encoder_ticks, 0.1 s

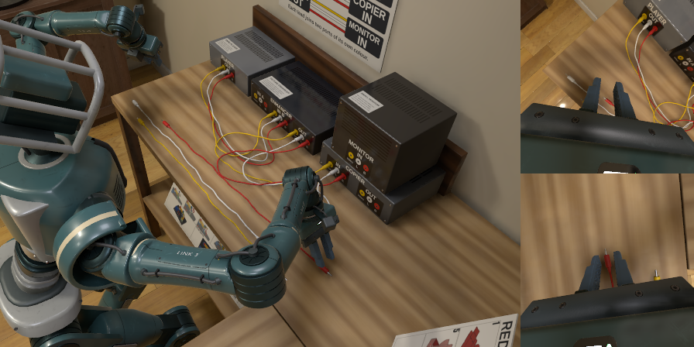R joints 118 53 -126 101 80 -92 127, 475 -392 58, 6 -49 -87, -99 -12 0, 23. L joints 133 71 -106 123 -96 100 -99, 415 354 204, 42 28 -86, 57 -82 0, 23. Torso joints 257. Base. Camera 1 -793 993, 39 55 -73, 83 -56 2
3387,2651,617,3202,2956,998,3496,23,3558,2860,843,3453,958,3187,925,23,257,0,0,2048

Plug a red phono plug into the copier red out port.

3375,2645,617,3196,2952,1007,3500,23,3558,2859,843,3452,957,3186,925,23,257,0,0,2048
